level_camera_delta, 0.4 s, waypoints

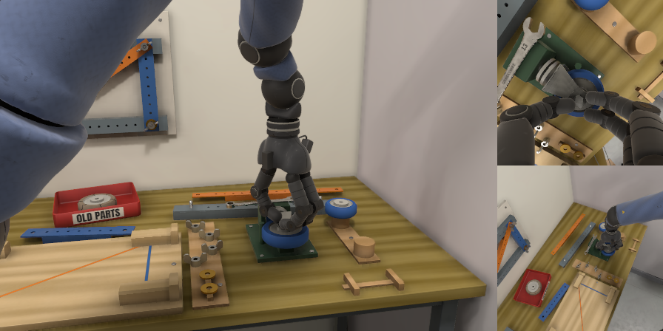R 61 364 775, 1 100 -1, 69 -1 -73, 14, tips 0 -19 159, 15 18 160, -15 17 160. Base. Camera 434, -1 30 95, 100 2 0

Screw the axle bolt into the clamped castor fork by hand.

R504499498500416501500t500500500i500500500m500499500 B500500500
